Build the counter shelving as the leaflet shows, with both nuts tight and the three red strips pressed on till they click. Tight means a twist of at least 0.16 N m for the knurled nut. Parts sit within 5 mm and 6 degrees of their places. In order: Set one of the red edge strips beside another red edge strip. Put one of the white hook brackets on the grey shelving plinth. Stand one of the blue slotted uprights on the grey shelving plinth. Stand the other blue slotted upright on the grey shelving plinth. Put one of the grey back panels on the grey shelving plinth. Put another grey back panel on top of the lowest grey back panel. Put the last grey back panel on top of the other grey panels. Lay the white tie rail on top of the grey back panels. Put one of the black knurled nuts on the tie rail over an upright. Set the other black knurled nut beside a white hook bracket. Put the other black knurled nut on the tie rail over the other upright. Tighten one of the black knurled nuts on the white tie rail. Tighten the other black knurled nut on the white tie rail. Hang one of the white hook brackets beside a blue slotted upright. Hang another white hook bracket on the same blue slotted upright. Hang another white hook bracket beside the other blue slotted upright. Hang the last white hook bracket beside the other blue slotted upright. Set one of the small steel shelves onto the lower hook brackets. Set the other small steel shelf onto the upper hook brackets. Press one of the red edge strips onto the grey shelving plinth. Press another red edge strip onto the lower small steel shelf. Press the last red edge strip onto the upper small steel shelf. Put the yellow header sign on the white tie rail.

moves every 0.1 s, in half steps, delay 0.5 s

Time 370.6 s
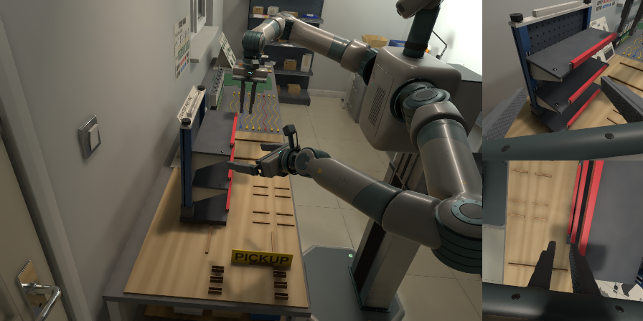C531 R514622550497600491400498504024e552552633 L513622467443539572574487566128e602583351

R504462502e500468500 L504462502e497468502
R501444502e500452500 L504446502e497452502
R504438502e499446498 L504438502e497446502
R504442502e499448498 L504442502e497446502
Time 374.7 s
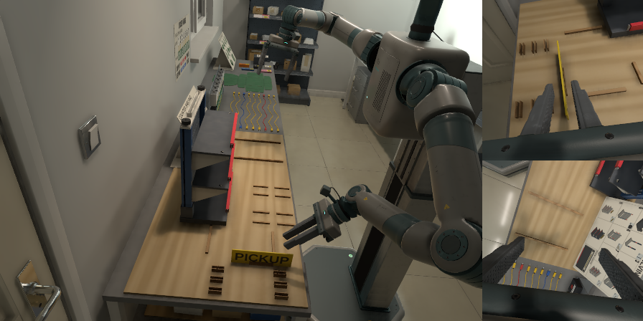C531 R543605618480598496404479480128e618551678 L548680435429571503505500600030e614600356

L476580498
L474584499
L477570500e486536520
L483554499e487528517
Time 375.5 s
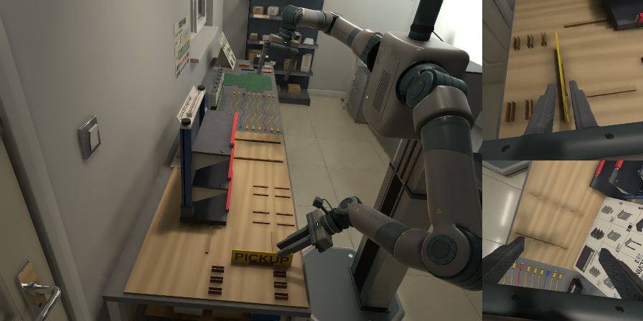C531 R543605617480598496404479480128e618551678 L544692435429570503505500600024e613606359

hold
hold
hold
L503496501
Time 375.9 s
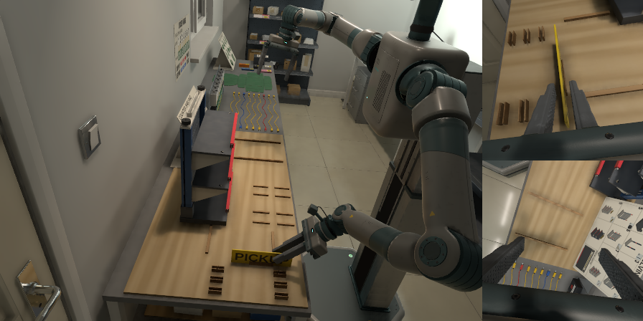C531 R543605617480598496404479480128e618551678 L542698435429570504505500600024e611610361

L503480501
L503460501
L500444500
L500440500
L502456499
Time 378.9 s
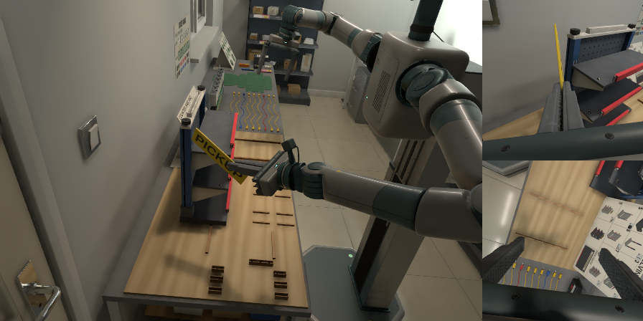C531 R543605617480598496404479480128e618552678 L501617445425528560557479580003e611572349

L458382554499540517500
L455388569494544518500
L456412585488546514500
L457436596481544511500
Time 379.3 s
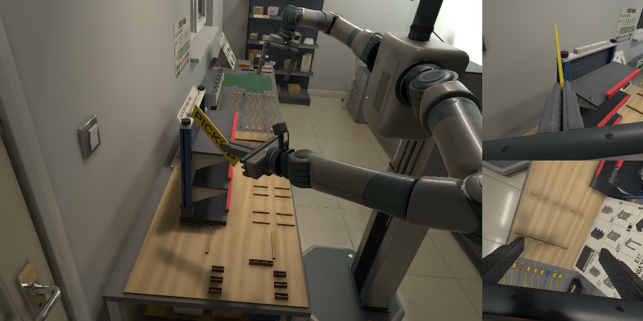C531 R543605617480598496404479480128e618552678 L496602450433521571569483570003e606568349

L459456602477542509500
L459470606472540508500
L459482609469540507500
L457496610465536505500e367444609
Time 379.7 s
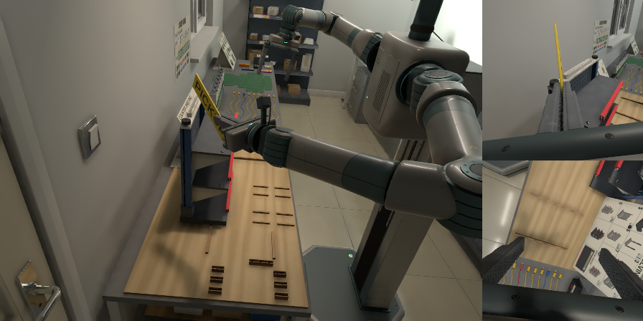C531 R543605617480598496404479480128e618551678 L490585458448516584584489554003e594565353

L458514612462532499500
L458528612458526497500
L458542612455522495500
L459550609452520494500
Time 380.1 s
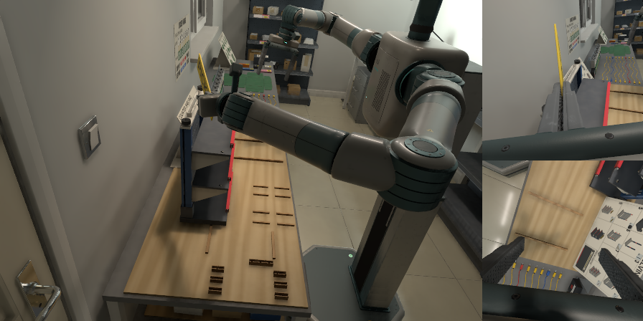C531 R543605617480598496404480480128e618551678 L482576473470524592595499532003e574561363

L458554608452520494500
L460552599455518495500
L471536571467512496500
L486520539
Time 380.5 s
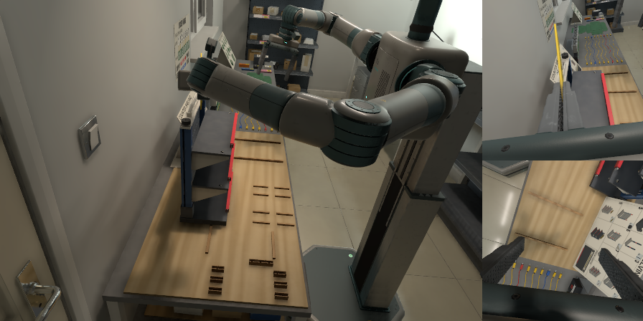C531 R543605617480598496404480480128e618551678 L475578492488542590599504511003e553552381

hold
hold
hold
hold
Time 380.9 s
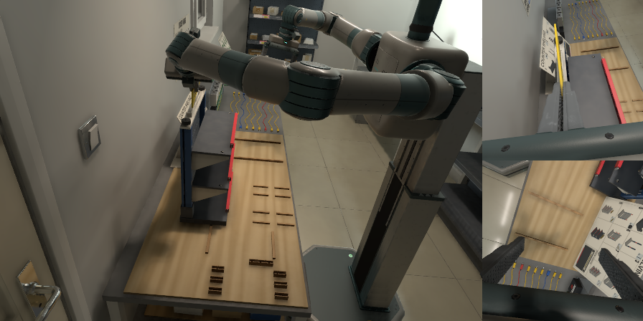C531 R543605617480598496404480480128e618551678 L467586509500565576600501498003e536544407

hold
hold
L502498499
hold
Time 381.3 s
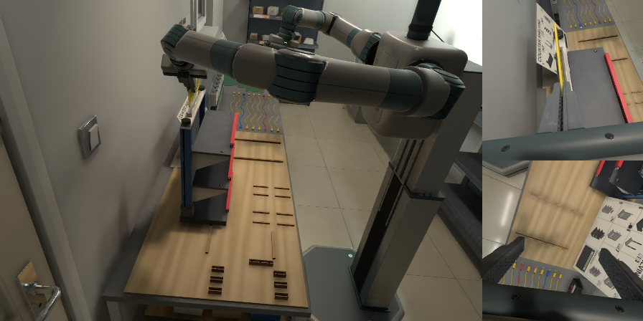C531 R543605617480598496404479480128e618551678 L465589515503571571600500496003e533542416

hold
hold
hold
hold
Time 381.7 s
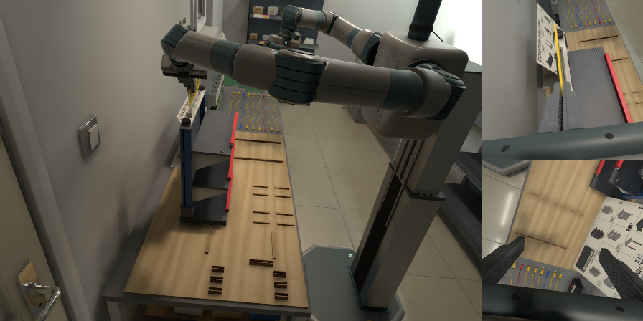C531 R543605618480598496404479480128e618551678 L465589515503570571600500496003e533542416

L503512498500502500500
L505524497
L507530496e496512505
L505526497e496512505
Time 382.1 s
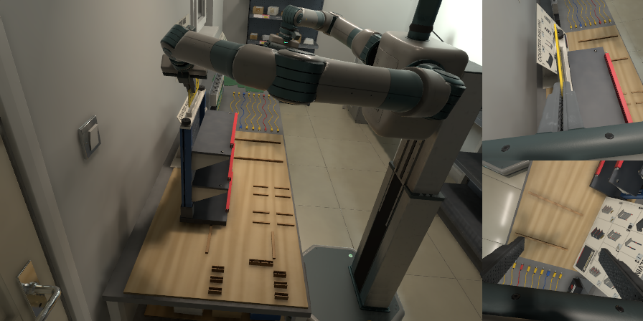C531 R543605617480598496404479480128e618551678 L465589514503570571600500496003e533542416

L505516497500500500500
L503508498
hold
hold
L503508498
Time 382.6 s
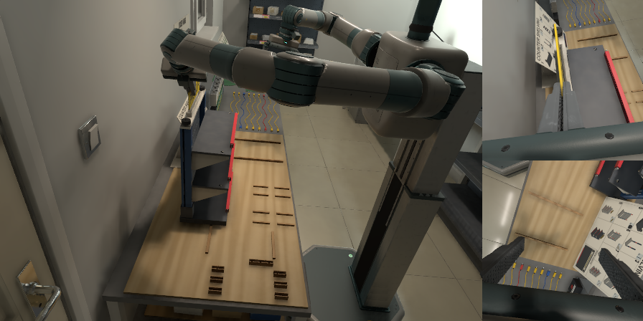C531 R543605618480598496404479480128e618551678 L465592515503571571600500495003e532544416

L502516499
hold
L502514499
hold
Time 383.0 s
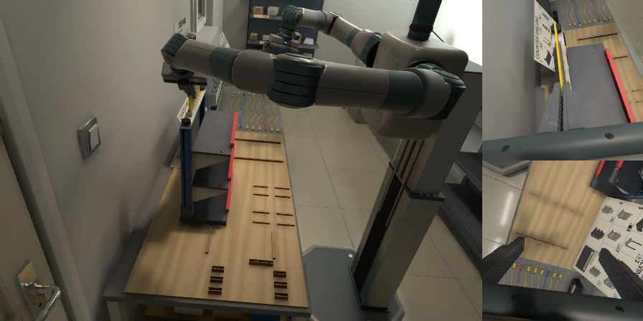C531 R543605617480598496404479480128e618551678 L466594514503570571600500495003e532544416

hold
hold
hold
L503498498500500500521
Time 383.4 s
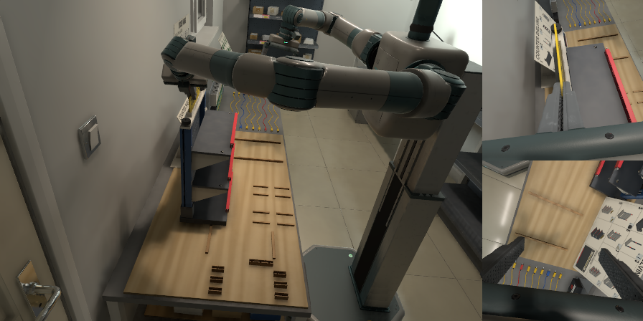C531 R543605617480598496404479480128e618551678 L466596514503570571600500496003e532546415

hold
hold
hold
L502474496
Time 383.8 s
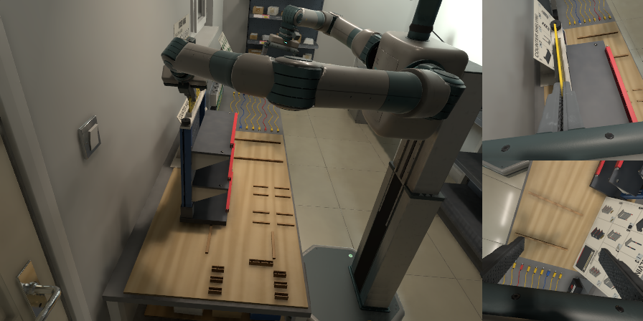C531 R543605617480598496404479480128e618551678 L466597514503571571600500496003e532546416

L502434496
L524408497500500500513
L561414496
L599438494500500500514e535452439
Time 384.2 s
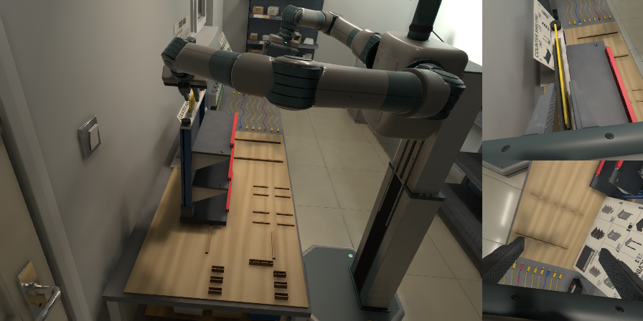C531 R543605618480598496404479480128e618551678 L466597515503571571600500496024e532546416

L622462489e545456424
L634472489500502500515
L636478490
L638480492500502500514
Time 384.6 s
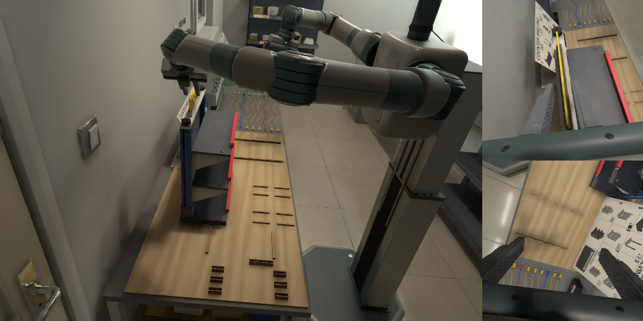C531 R543605617480598496404479480128e618551678 L466589514503571571600500496037e533542416

L638482492
L615486493e540474455
Re497494499 L576490494
hold
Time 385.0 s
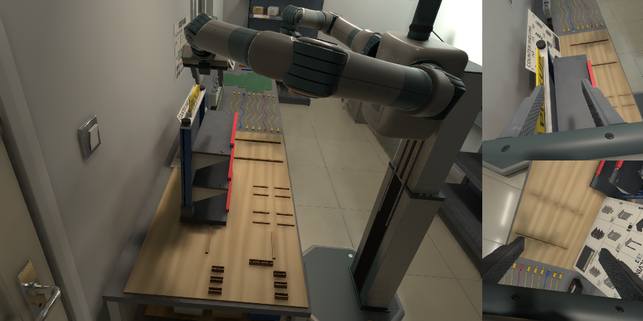C531 R543605617480598495404479480128e618551678 L483581514503571570600500496066e540534404

hold
hold
hold
hold
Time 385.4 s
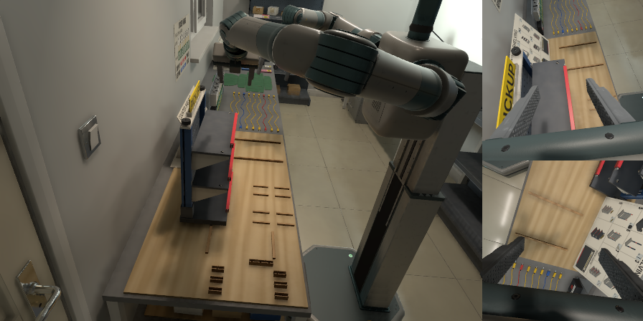C531 R543605617480598495404479480128e618551678 L502579513502571570600501496080e548528393

hold
L505498497
L506496494
hold
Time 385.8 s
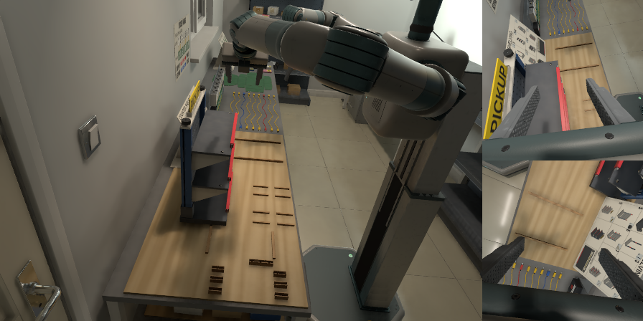C531 R543605617480598496404479480128e618551678 L508578513503571570600501495080e550527392

hold
hold
hold
hold
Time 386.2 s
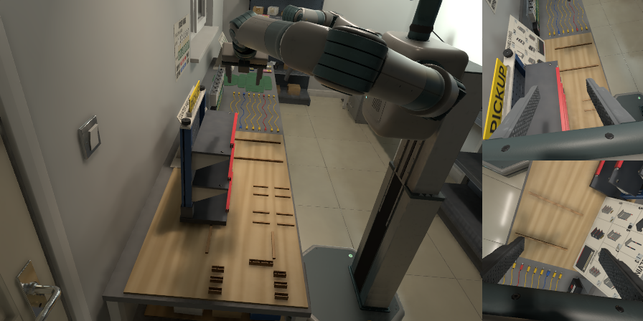C531 R543605617480598496404479480128e618551678 L508578513503571570600500495080e550527392

hold
hold
hold
hold
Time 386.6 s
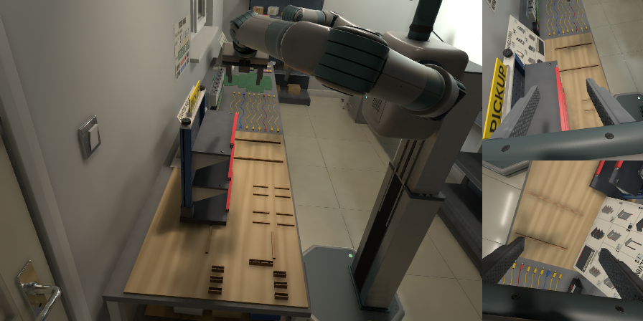C531 R543605617480598496404479480128e618551678 L508578512503571570600500495080e550527391

hold
hold
hold
hold
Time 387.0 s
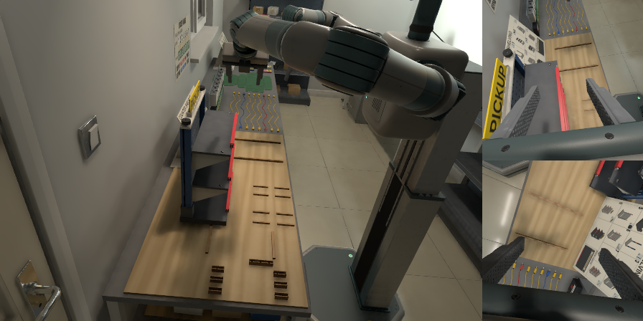C531 R543605617480598496404479480128e618551678 L509578512503571570600500495080e550527391

hold
hold
hold
hold
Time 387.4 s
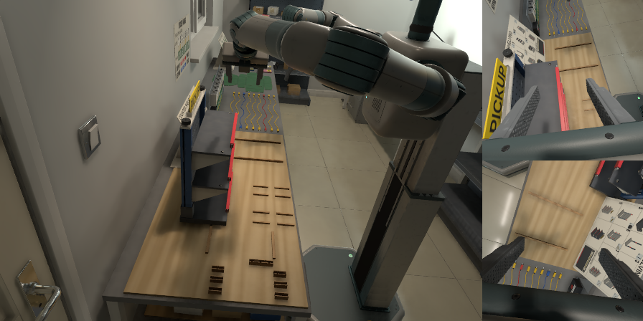C531 R543605617480598496404479480128e618551678 L508578512503571570600500495080e550527391

done
